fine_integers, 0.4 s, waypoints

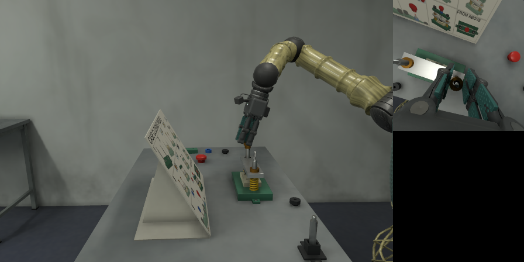R 622 -260 162, 30 -2 -95, -8 -100 0, 29. Camera 946 785 439, -14 -96 -22, -99 15 -2
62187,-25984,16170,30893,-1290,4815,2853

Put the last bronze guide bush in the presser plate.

62125,-26005,12666,30899,-1284,4820,1071
